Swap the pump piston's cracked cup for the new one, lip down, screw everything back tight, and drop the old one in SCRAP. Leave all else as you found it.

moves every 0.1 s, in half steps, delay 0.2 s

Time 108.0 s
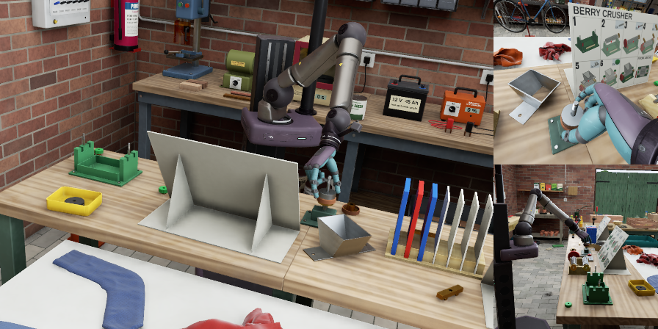C522 R574659608526588460417500445048t515503625i515588625m506544568r490541560l478540554e595560714

R496478505m500499504r500500502
R496466507r500500502
R495458509m500500501l500500502
R497452516500496500500r500500501
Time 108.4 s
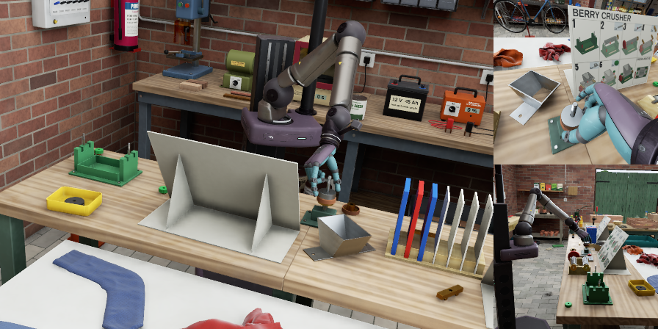C522 R573657608526588460417500445048t515504625i515590625m506543573r490540565l478540557e594559714

R504452528500494500500r500500501
R515472557499490497500
R530498583499488497500
R544522598498484499500l501499501
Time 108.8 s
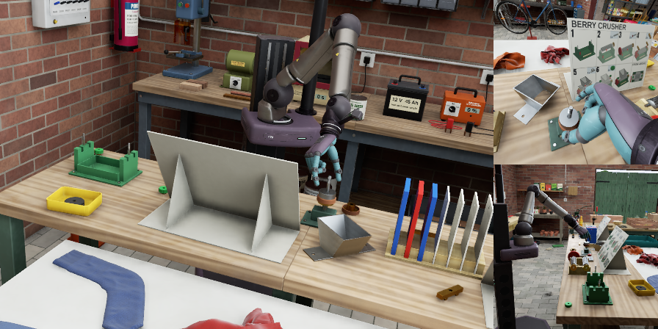C522 R574649611527588461418500443048t515504625i515590625m506544574r490540566l478540559e591554719

R554536595500484500500
R567550574500484500500
R577562548500484500500
R583570522498484499500
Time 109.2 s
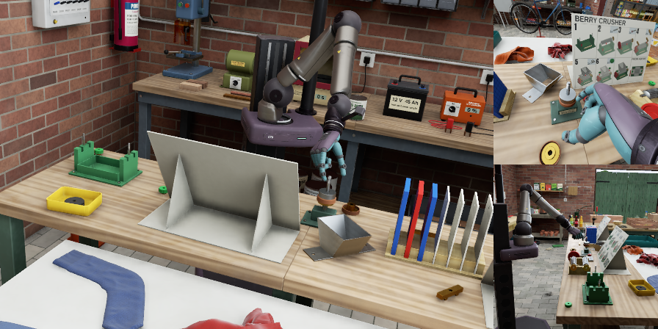C522 R582653627531587463423500436048t515504625i515590625m506544574r490540566l479539560e593552732

R579572508499484497500
R556566501501488498500
R532556500501490498500
R511536499
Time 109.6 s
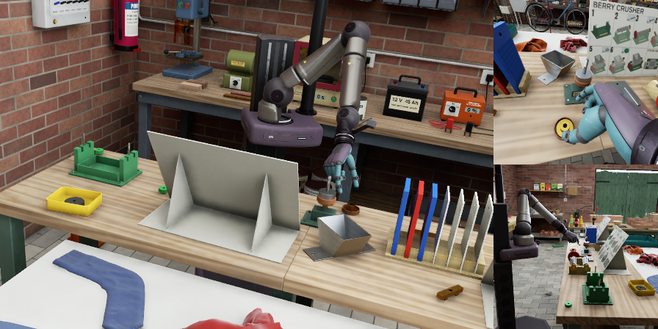C522 R596664631535587465429500429048t515504625i515590625m506544574r490540566l479539560e603561735

R502518501
hold
hold
hold
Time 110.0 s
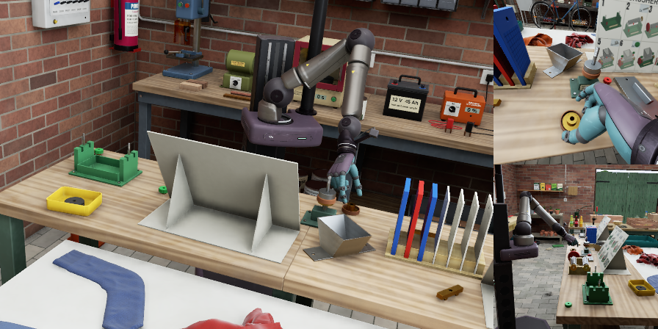C522 R599671631536587467432500427048t515504625i515590625m506544574r490540566l479539560e608566733

R497512501
R499526502
R500536500
R500538500
R499538502
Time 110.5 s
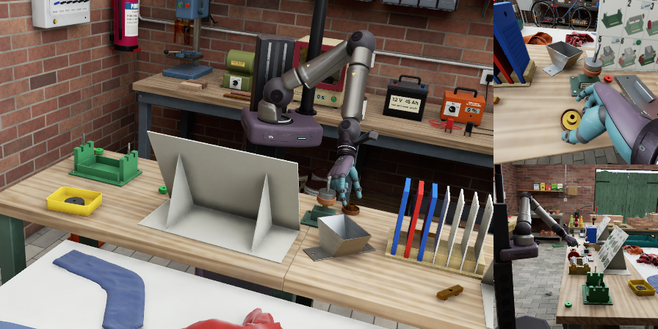C522 R599673631536587467432500427048t515504625i515590625m506544574r490540566l479539560e609567732

R497534503
R497522501
hold
hold
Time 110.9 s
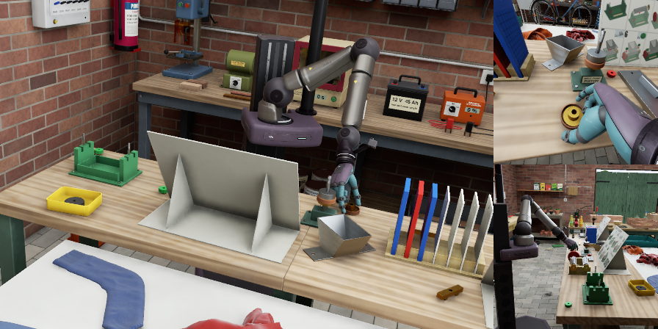C522 R599680631536587467432500427048t515504625i515590625m506544574r490540566l479539560e613573730

hold
Rt500504500i500494500
Rt500510500i500488500
Ri500488500
Rt500509500i500490500
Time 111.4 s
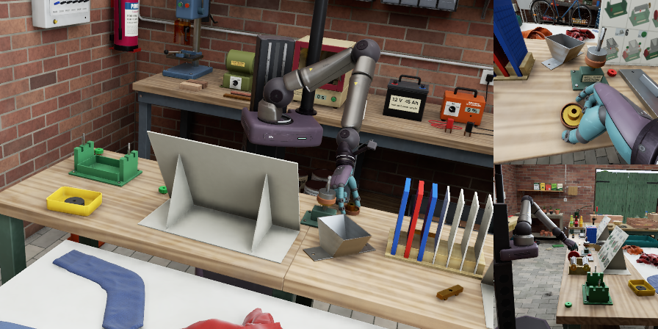C522 R599681631536587467432500427044t515506625i515587625m506544574r490540566l479539560e613574730

Rt500498500i500499500
Rt500502500i501496500r500500499
Rt500506499i501492499m500500497r500500497l500500498
Rt501511499i502488498l501500497
R499494504t501510499m500500497r500500497
R499476504t501512499i501487498m500500497r500500497l501501497
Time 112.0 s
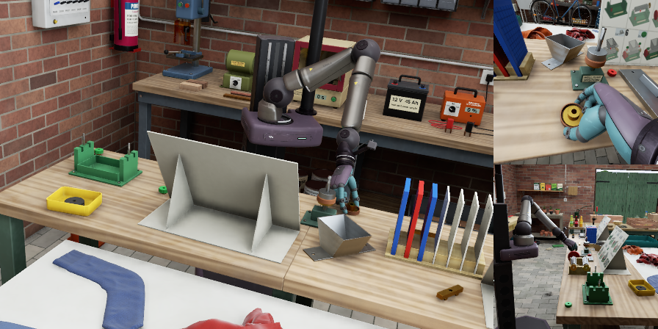C522 R599681631536587467432501427034t515512625i515578625m506544573r490540565l479539559e613574730

R497454501t501513499m500500497r500500497
R496434501500502500500m500500497r500500497l500500498
R492420498500504500500m500500497r500500497l500500498
R483408488500508500500
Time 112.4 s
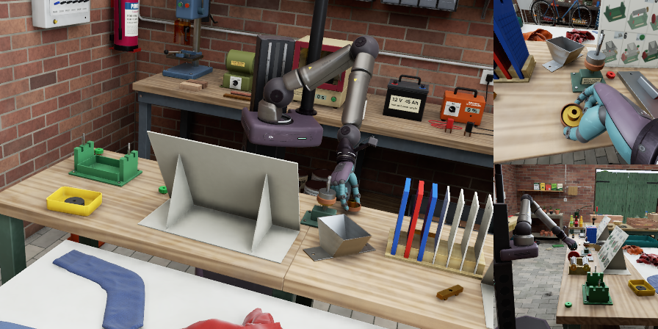C522 R599676631536587467432500427033t515512625i515576625m506544569r490540561l479540555e612572731

R468398475500512500500m500500497r500501497l500501498e438432510
R457394465500514500500e431432499
R449392461500514500500m500500497l500501498e428436496
R446394458498514499500e429444492
